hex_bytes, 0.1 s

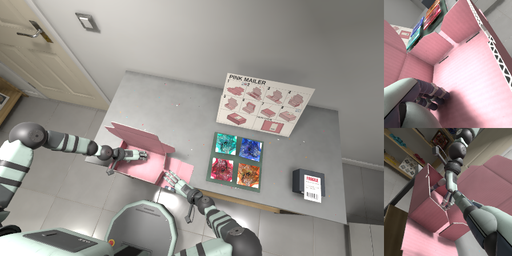R -72 942 89, -30 94 15, -68 -32 65, 25, tips 49 86 62, 23 120 82, 3 127 87, -15 121 83. L -294 1006 239, 2 100 1, -98 3 -18, 79, tips 12 7 104, 17 -84 105, 3 -85 105, -11 -85 102. Base. Camera 1819, 0 92 39, 100 0 0

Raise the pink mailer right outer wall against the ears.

7747D38888677F6733B0C800800800800800800800800800800800800800800800800800800133800800800800800800800800800800800800800800800
